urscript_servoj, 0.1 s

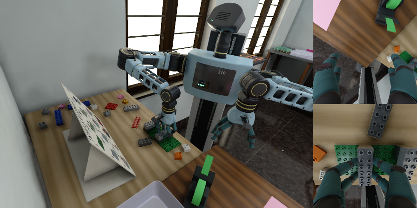R joints 101 46 -109 124 -90 77 12, 373 -133 43, 0 -1 -100, -42 -91 1, 25, tips 19 -20 130, 19 22 130, -19 21 130, -19 -20 130. L joints 101 45 -83 108 -78 101 -14, 431 151 190, -1 0 -100, 19 -98 0, 112, tips 19 66 131, 19 -66 131, -19 -66 131, -19 66 131. Torso joints 554. Base. Camera 1013 76 624, -78 -33 -53, -43 90 8
servoj([1.7621, 0.7943, -1.8993, 2.1614, -1.5639, 1.3508, 0.2046]) # right
rq_move(198) # right
set_thumb([0.019, -0.020, 0.130]) # right
set_index([0.019, 0.022, 0.130]) # right
set_middle([-0.019, 0.021, 0.130]) # right
set_ring([-0.019, -0.020, 0.130]) # right
servoj([1.7600, 0.7769, -1.4528, 1.8844, -1.3578, 1.7680, -0.2424]) # left
rq_move(0) # left
set_thumb([0.019, 0.066, 0.131]) # left
set_index([0.019, -0.066, 0.131]) # left
set_middle([-0.019, -0.066, 0.131]) # left
set_ring([-0.019, 0.066, 0.131]) # left
set_torso([0.554])
set_base([0.000, 0.000, 0.0000])

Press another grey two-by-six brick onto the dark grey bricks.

servoj([1.7653, 0.7970, -1.8948, 2.1674, -1.5600, 1.3557, 0.2062]) # right
rq_move(195) # right
set_thumb([0.019, -0.022, 0.130]) # right
set_index([0.019, 0.024, 0.130]) # right
set_middle([-0.019, 0.023, 0.130]) # right
set_ring([-0.019, -0.022, 0.130]) # right
servoj([1.7630, 0.7773, -1.4504, 1.8858, -1.3548, 1.7706, -0.2405]) # left
set_base([0.000, 0.000, -0.0004])
